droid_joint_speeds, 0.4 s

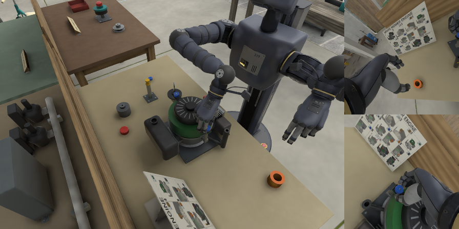R joints 104 2 -90 89 68 -82 78, 530 124 958, 0 0 -100, 98 19 -1, 33, tips 15 23 125, 24 71 125, 6 70 126, -10 40 66, -21 39 59. L joints 133 84 -92 125 88 -99 51, 400 370 1072, 0 0 -100, -98 -22 0, 58, tips 15 -10 125, 24 -83 126, 6 -83 125, -10 -40 66, -22 -39 60. Torso joints 569. Base. Camera 932 450 1639, -37 -53 -76, -78 62 -4

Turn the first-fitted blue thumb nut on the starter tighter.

[-0.08, 0.13, 0.06, 0.06, 0.03, 0.27, -0.51, 0.93, 0.000, 0.020, -0.002, 0.000, -0.020, 0.000, 0.000, -0.014, 0.000, 0.000, 0.000, 0.000, 0.000, 0.000, 0.000, 0.00, 0.00, 0.00, 0.00, 0.00, 0.00, 0.00, 0.40, 0.000, 0.000, 0.000, 0.000, 0.000, 0.000, 0.000, 0.000, 0.000, 0.000, 0.000, 0.000, 0.000, 0.000, 0.000, 0.000, 0.000, 0.000, 0.000]
